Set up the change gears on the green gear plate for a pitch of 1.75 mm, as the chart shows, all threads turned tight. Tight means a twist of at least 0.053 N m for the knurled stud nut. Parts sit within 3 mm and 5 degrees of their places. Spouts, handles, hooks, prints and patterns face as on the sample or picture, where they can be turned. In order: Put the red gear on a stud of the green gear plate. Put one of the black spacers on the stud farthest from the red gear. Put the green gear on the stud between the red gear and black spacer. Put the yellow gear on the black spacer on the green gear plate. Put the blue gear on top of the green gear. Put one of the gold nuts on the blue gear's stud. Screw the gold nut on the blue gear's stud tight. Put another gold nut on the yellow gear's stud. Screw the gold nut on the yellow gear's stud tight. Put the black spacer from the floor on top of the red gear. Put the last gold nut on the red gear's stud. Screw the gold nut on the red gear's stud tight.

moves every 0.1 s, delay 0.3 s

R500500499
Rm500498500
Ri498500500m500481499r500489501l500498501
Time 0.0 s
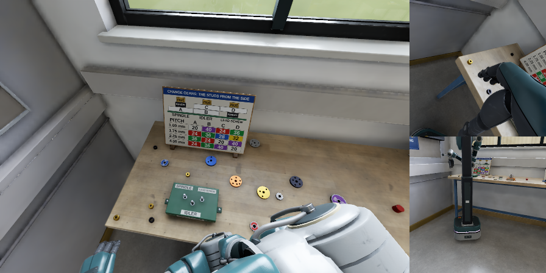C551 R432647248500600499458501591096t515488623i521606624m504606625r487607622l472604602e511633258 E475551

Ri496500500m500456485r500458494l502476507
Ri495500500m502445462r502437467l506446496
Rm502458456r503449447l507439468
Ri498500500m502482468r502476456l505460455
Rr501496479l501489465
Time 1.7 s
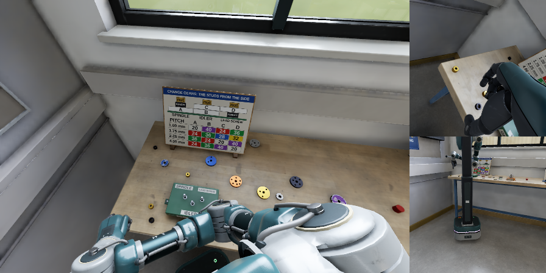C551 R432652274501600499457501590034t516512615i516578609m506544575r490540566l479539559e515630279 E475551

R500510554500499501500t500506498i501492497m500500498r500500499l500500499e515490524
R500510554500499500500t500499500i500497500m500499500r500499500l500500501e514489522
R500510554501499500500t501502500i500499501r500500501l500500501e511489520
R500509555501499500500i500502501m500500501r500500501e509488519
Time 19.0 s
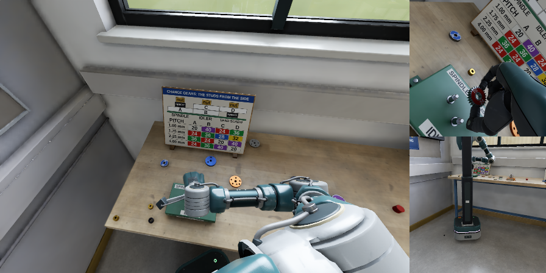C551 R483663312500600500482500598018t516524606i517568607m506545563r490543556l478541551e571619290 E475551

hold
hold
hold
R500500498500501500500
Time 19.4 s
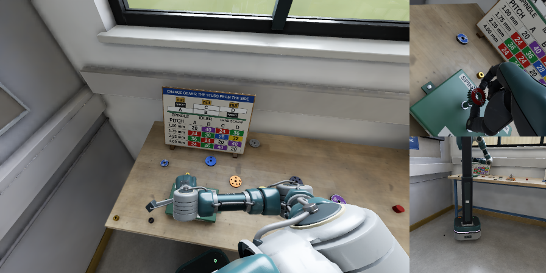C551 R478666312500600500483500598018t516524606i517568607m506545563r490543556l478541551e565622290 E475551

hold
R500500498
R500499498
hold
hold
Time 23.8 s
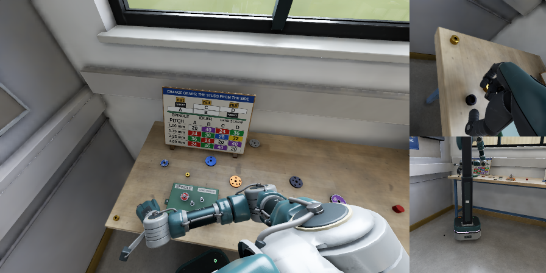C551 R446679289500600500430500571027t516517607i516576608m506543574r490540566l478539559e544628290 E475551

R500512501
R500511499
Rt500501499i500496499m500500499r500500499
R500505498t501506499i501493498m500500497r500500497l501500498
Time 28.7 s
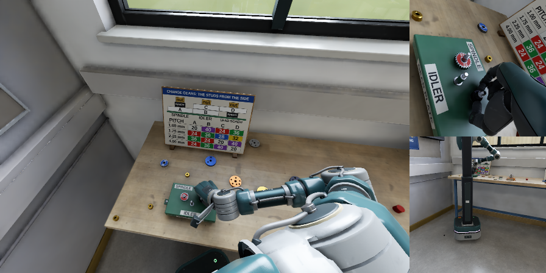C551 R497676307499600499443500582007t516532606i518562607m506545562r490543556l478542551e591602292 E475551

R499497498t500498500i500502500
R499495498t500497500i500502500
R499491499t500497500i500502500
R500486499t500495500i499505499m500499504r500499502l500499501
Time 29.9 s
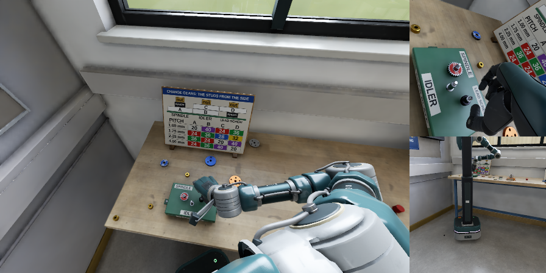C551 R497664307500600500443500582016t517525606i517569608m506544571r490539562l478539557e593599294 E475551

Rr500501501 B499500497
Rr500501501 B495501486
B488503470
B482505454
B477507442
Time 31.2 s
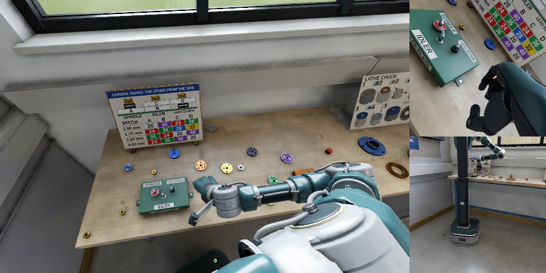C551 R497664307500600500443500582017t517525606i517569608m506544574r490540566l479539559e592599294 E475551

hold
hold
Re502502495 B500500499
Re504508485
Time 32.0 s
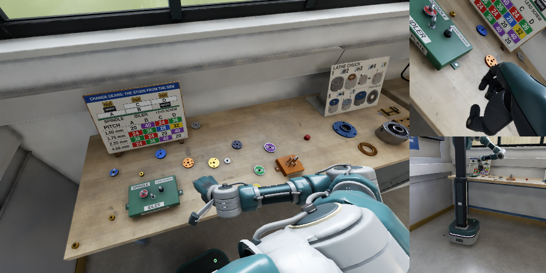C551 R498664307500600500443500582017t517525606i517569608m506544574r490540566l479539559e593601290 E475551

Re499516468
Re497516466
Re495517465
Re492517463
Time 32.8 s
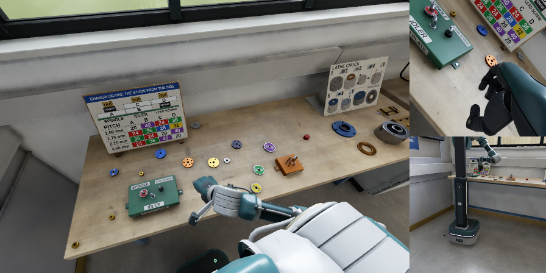C551 R497664307500600500443500582017t517525606i517569608m506544574r490540566l479539559e591615264 E475551

Re475514460
Re472513462
R500500500t500498500i500502500e472510465
R506501504500498500500t499492501i499508500e489502482
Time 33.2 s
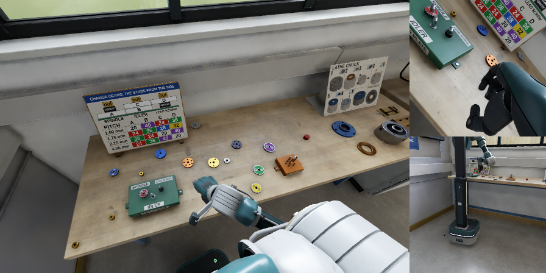C551 R497664307500600500443500582017t517525606i517569608m506544574r490540566l479539559e583622248 E475551

R515503509500496500500t498487506i498513505
R528506516500492500500t498489508i498512508
R539508522500489500500t499493506
R545508526500487500500t499497503
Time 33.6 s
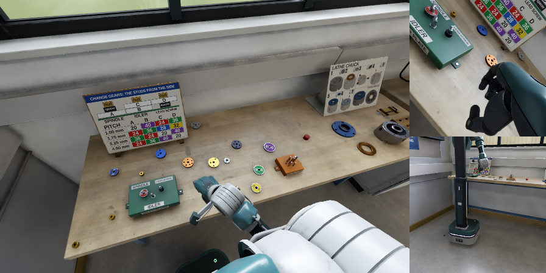C551 R499664308500600500442500581020t517522606i517572608m506544574r490540566l479539559e574626235 E475551

R547508527500487500500
R547508527500486500500t500499501
R547508527500486500500
R547508527500486500500e532444544
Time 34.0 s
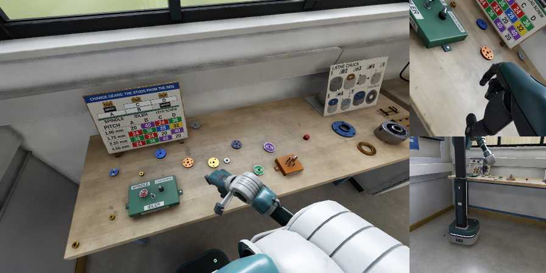C551 R514667317500600500430500572038t515511614i515584616m506544574r490540566l479539559e592616245 E475551

R548508527500487500500e521452538
R548508527500487500500e510469527
R547508527500486500500e501491515
R545507526500486500500
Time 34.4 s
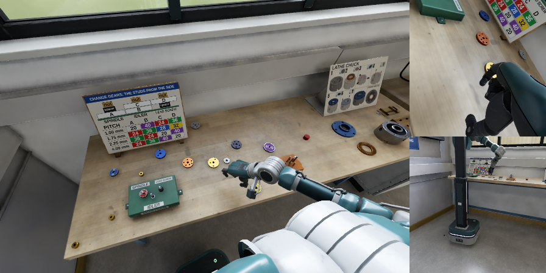C551 R534671328500600500417500556039t515510615i515584616m506544574r490540566l479539559e608593263 E475551

R541507524500487501500
R531505518500490501500
R521503512500493500500
R511501505500496499500
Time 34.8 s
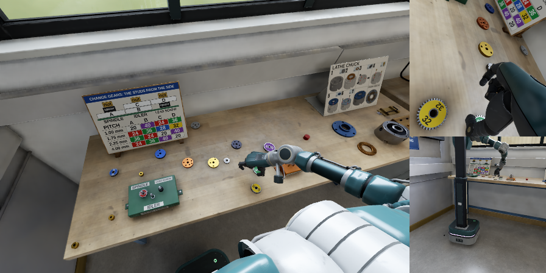C551 R555675341501600500408501539039t515510615i515584616m506544574r490540566l479539559e610587271 E475551

hold
hold
hold
hold
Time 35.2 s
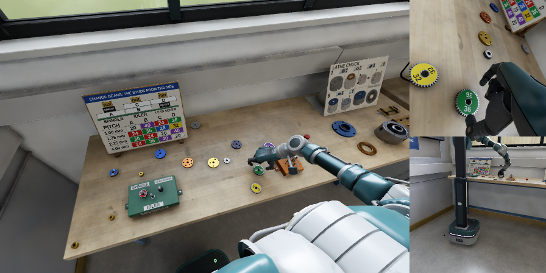C551 R565676347500600500404500529039t515510615i515584616m506544574r490540566l479539559e607591273 E475551

R499504498
R498509498
R498512498
R498512497
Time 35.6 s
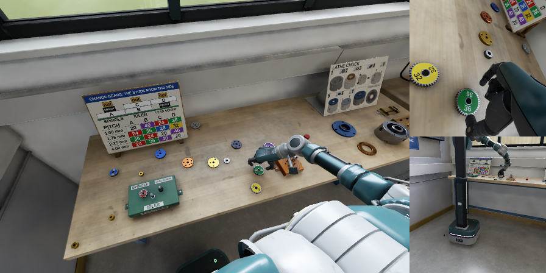C551 R565676347500600500404500528039t515510615i515584616m506544574r490540566l479539559e607591273 E475551

R499510498
R499509499
R499505499
hold
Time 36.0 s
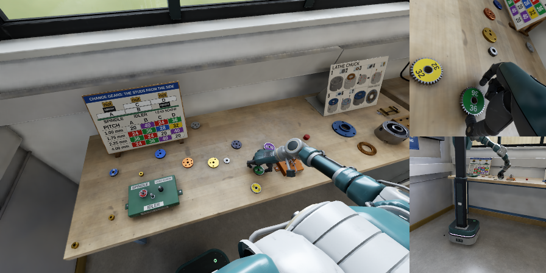C551 R565681346500600500404500529039t515510615i515584616m506544574r490540566l479539559e605595273 E475551

R500504498500499500500
hold
hold
R499508498t500503497i501497496
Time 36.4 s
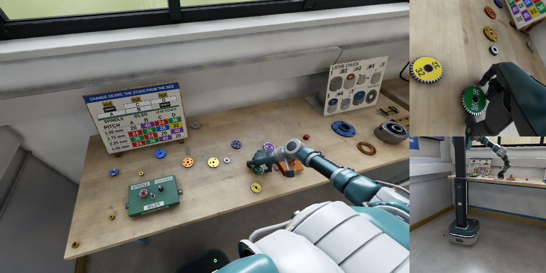C551 R565682347501600500404501529039t515509614i515584616m506544574r490540566l479539559e604596274 E475551

R499512498t500506493i501495493
Ri501495493
Rt501505496i501495496
Rt500503499i500497500
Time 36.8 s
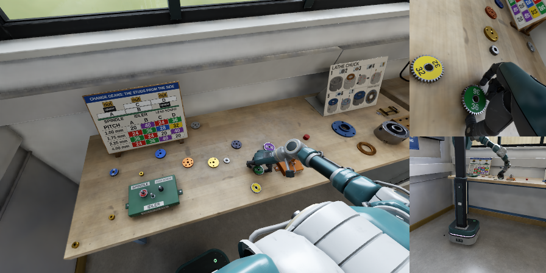C551 R565683347501600500404501528038t516510612i515582613m506544574r490540566l479539559e604596274 E475551

R499504498t501508500i501491500m500500498r500500498l500500498
Rt501513498i502486498m500500497r500500497
Rt501515498i502484497m500500497l501500497
R500503498t501515497i502485496m500500497r500500497
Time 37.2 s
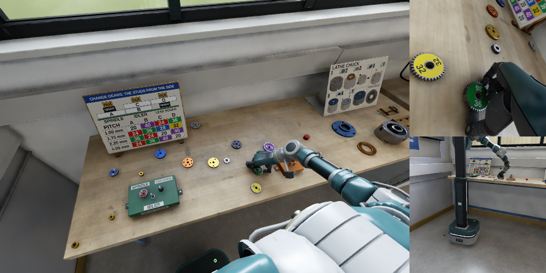C551 R565684347501600500404501528031t516515607i516579608m506544574r490540566l479539559e603598274 E475551

R500500498t501516496i502485495m500500497r500500497l501501498
R500492498t502516496m500500497l500500498
R498483497m500500497r500500497l500500498
R489472496500498500500e511480502
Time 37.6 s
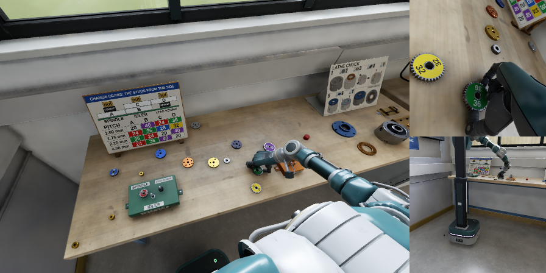C551 R565684347500600500404500528029t515517607i516578608m506544570r490540562l479539556e603598274 E475551

R477467493500493500500m500500497r500501497l500501498e511477506
R463473489500479500500
R453484486500466500500t500515496m500500497l500501498
R447491486500463500500m500501498r499501498
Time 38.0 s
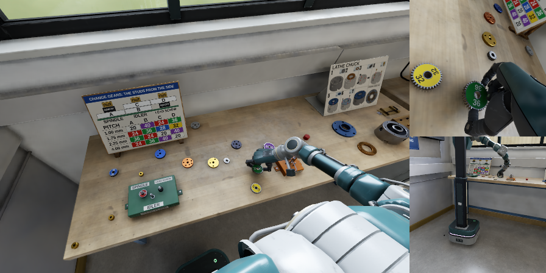C551 R562676346500600500403500526028t517517607i516578608m506544567r490540559l479540554e606593273 E475551

R446494485500465500500
R446496484500466500500
R446496484500467501500r500502499l500501499
R446495484500468501500
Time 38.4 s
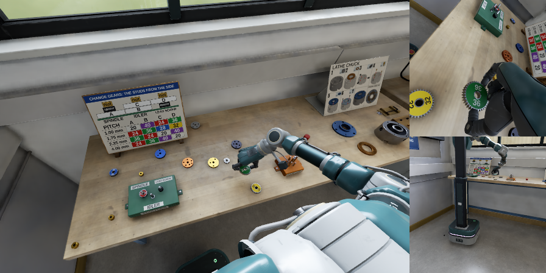C551 R542670340501600500402501480029t517517607i516578608m506545563r490541557l479541552e603593281 E475551

R446495484500469500500
R447496484500470500500
R447496484499470500500
R447496483499470500500
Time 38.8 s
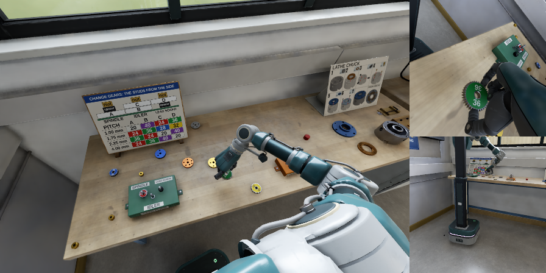C551 R520669333500600500423500437029t516517607i516578608m506545563r490543556l478542551e590603291 E475551

R446495484500470500500
R447495484500473500500
R447496484500476500500
R447496483500478500500
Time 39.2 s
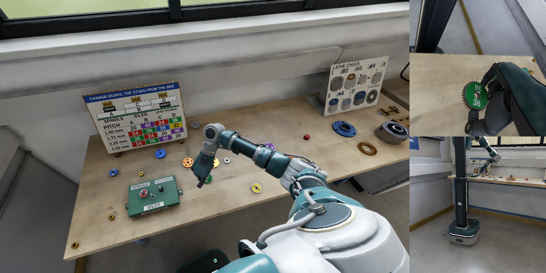C551 R498668327500600500458500409029t516517607i516578608m506545563r490543556l478542551e570611302 E475551

R447495483500480500500e445495514
R447496484501480500500e445488515
R448496484501480500500e442487511
R450496484500481500500e442482509
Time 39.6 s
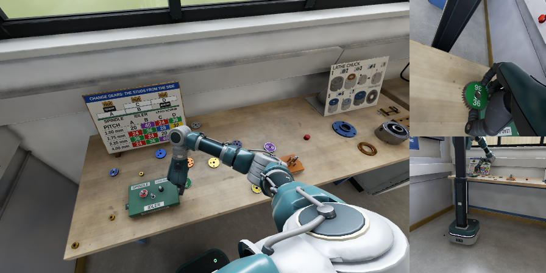C551 R475666320500600499492499400029t516517607i516578608m506545563r490543556l478542551e547614309 E475551

R453496485500483500500e445475509
R464496489500487500500e456476507
R476497492500491500500e470482504
R489498495500495501500e485490502
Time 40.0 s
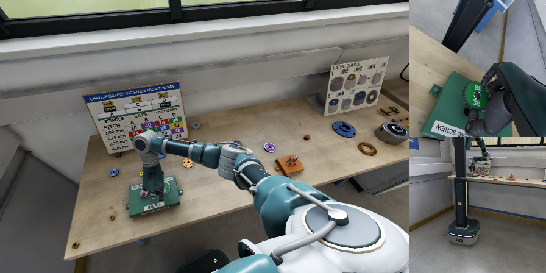C551 R454666314501600499521499402029t516517607i516578608m506545563r490543556l478542551e523608314 E475551

hold
hold
hold
hold
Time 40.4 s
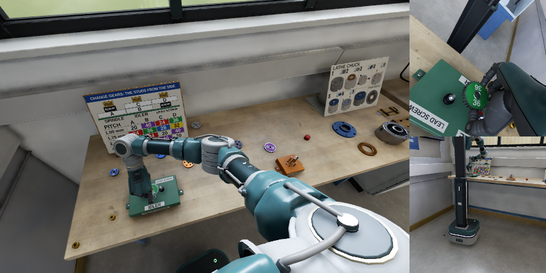C551 R445665312500600500532500405029t516517607i516578608m506545563r490543556l478542551e509601316 E475551

hold
R498502497500498499500
R497503496500496498500
R496504495501495498500
R496505495501495498500
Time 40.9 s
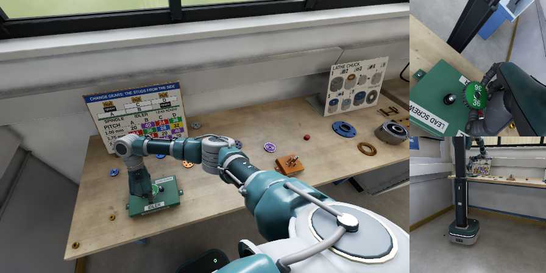C551 R445665312500600500532500405029t516517607i516578608m506545563r490543556l478542551e509601316 E475551

R497507496
R498508497
R500510498500499500500t499515495
R500511498
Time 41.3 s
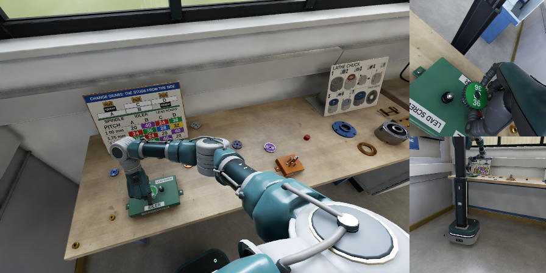C551 R444667310503600500538499408029t516517607i516578608m506545563r490543556l478542551e505600314 E475551

R500513498
R500513498
R500511499
R499509498e494498499
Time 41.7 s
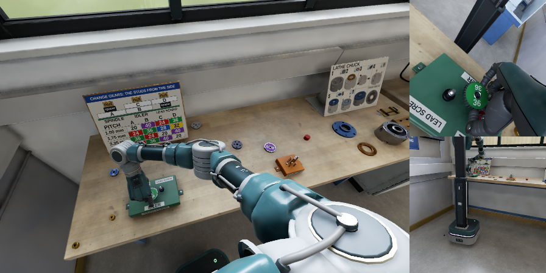C551 R444671310503600500540499408029t515518607i516578608m506545563r490543556l478542551e503601312 E475551

hold
hold
hold
R499498498t500510498i502487497
